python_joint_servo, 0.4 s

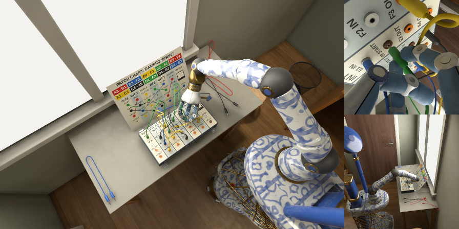R joints -10 52 2 78 39 77 -134, 500 253 83, -43 56 -71, -43 56 71, 17, tips 0 28 102, 12 1 144, -9 -4 141. Torso joints 458. Base. Camera 263 509 995, 30 -22 -93, -58 -82 1
arm.servo_j([-0.180, 0.902, 0.036, 1.359, 0.683, 1.346, -2.341])
arm.gripper.move(0.017)
arm.move_thumb(0.000, 0.028, 0.102)
arm.move_index(0.012, 0.001, 0.144)
arm.move_middle(-0.009, -0.004, 0.141)
torso.move(0.458)
base.move(0.000, 0.000, 0.000)

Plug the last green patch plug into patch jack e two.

arm.servo_j([-0.179, 0.900, 0.036, 1.361, 0.683, 1.346, -2.342])
arm.gripper.move(0.034)
arm.move_index(0.023, 0.008, 0.142)
arm.move_middle(-0.022, 0.005, 0.141)
